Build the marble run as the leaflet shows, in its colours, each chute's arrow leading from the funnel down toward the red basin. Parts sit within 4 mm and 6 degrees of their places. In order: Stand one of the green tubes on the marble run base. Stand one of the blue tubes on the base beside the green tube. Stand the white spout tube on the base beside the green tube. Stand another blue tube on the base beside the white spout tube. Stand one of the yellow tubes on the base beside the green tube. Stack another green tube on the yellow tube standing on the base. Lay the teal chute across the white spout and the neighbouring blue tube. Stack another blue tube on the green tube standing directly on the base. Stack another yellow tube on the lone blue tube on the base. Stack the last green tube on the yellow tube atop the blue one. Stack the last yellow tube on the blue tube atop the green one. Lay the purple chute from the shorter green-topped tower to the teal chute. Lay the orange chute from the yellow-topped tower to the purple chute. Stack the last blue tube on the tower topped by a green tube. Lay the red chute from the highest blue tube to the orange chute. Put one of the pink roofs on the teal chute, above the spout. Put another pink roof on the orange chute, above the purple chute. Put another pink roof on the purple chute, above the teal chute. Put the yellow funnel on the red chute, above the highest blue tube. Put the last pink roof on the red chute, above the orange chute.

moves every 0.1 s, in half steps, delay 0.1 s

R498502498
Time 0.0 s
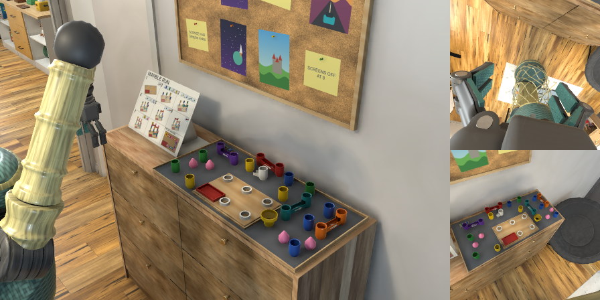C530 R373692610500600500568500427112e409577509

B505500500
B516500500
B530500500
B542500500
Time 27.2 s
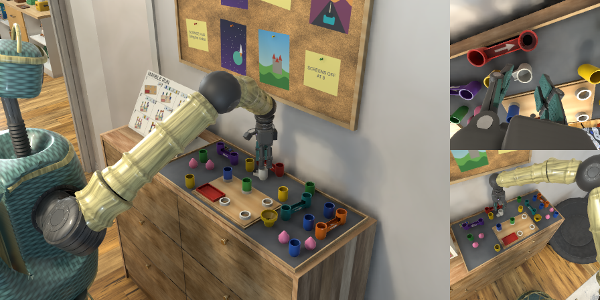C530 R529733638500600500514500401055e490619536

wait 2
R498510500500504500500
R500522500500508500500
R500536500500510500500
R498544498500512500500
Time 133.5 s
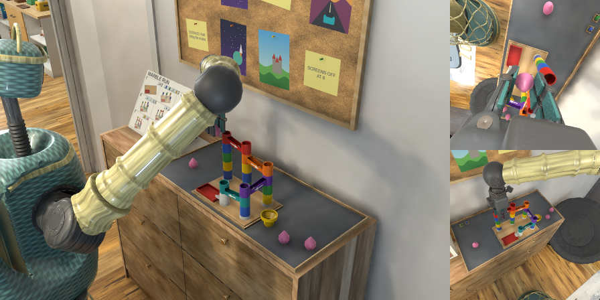C530 R484689619500600501575499567034e490603502

R521538406e528526435
R518556416e529530447
R515568429e529534463
R510572451e526534485
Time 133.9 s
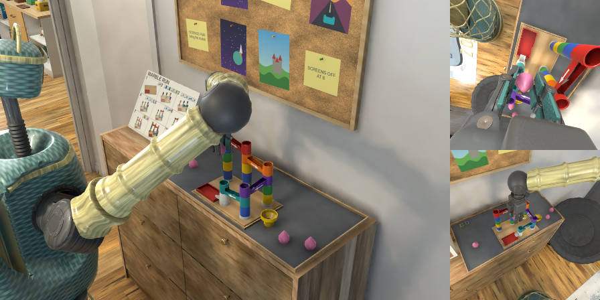C530 R489698599500600501575500567034e495607483

R505568472e523530507
R499552488e518522518
R499532494e511516522
R497514496e508512519
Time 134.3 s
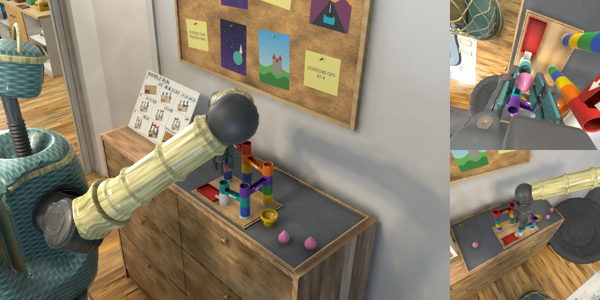C530 R491711594500600500575500567034e499612479

Re508510517
hold
hold
hold
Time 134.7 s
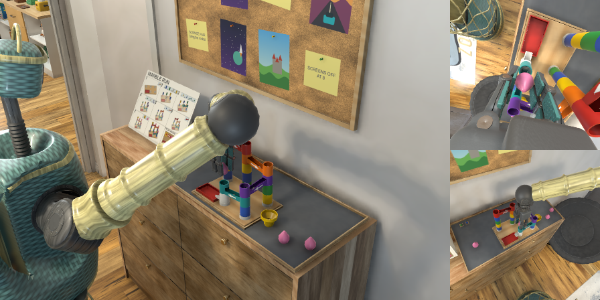C530 R491712594500600500575500567034e499612479

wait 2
R498514500
R500530500
R500544500
R500548498
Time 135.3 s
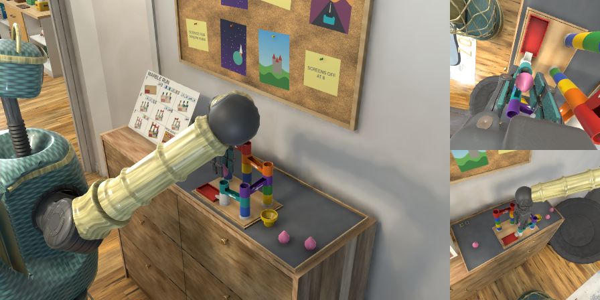C530 R491715594500600500575500567034e500613480

R498538498e515522526
R498524498e513520522
R496516498e510516519
R496512498e508514519
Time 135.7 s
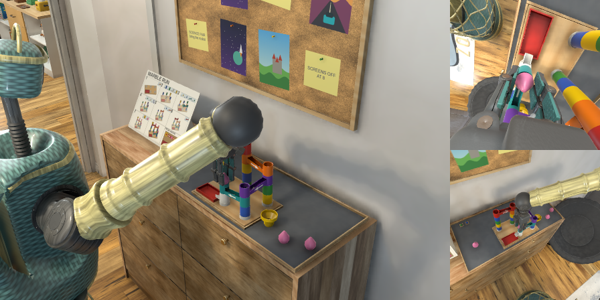C530 R491723594500600500575500567034e502616483

Re508512519
R498506500
hold
hold
R498504500500500500521
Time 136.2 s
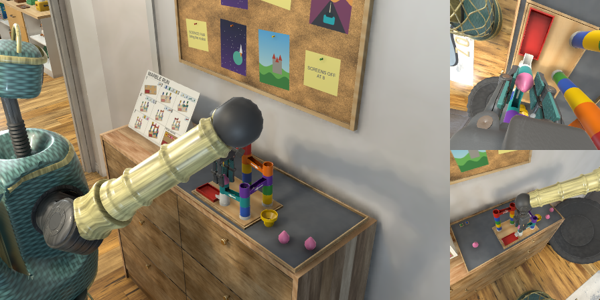C530 R491724594500600500575500567034e502616483

R498502500
hold
R496496498
R498484496
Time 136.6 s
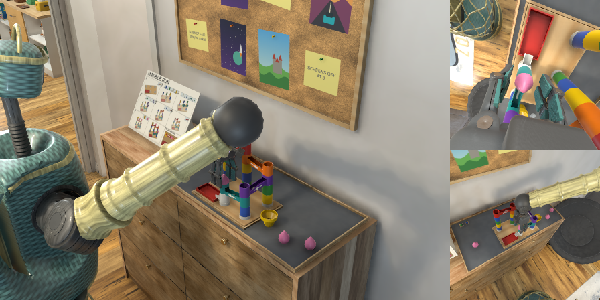C530 R491724594500600500575500567055e502616483

R505470491
R523454475
R542446455e504510448
R558456435e510522433
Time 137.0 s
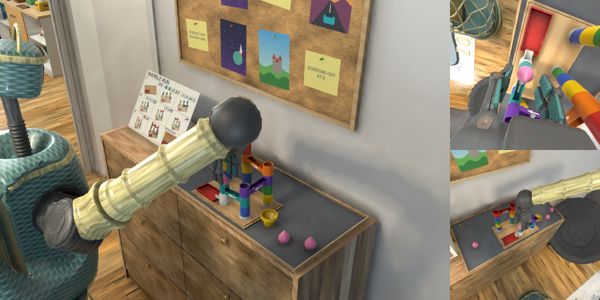C530 R494718591500600500575500567055e500614478

R572472424e511530429
R576488423e512536433
R576500423e512538437
R574510420e511540443
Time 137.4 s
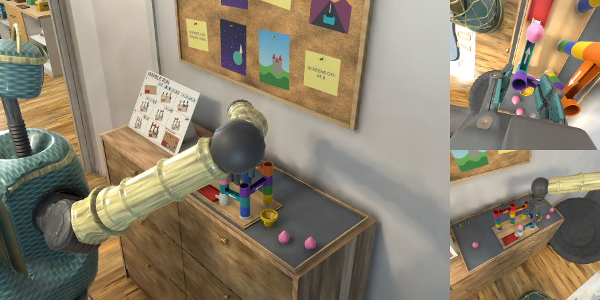C530 R509711576500600501575500567055e502620458

R574516420e510544447
R574526420e510546455
R574534424e509544461
R567546428e510544467
